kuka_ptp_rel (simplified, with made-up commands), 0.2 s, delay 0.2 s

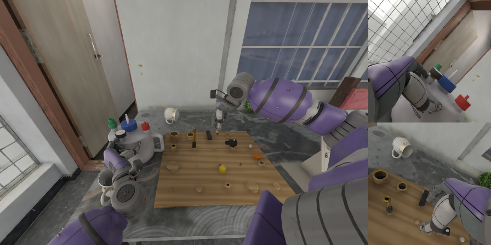R joints 150 107 -103 114 67 -83 62, 394 -520 131, 0 20 -98, 61 -77 -16, 53, tips 15 12 125, 23 81 125, 7 81 125, -10 40 66. L joints 85 3 -80 91 -39 -65 160, 593 -202 132, 60 -79 -12, -79 -57 -21, 41, tips 18 -8 124, 15 -86 126, 6 -44 74, -10 -40 66. Torso joints 287. Base. Head -48 31. Camera 182 -67 443, 58 -64 -51, -74 -67 0

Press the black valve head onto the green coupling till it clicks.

R: PTP_REL {A1 -2.05, A2 5.31, A3 0.41, A4 2.04, A5 -3.57, A6 3.51, A7 -4.86}
R: GRIP(53.2)
L: GRIP(40.3)
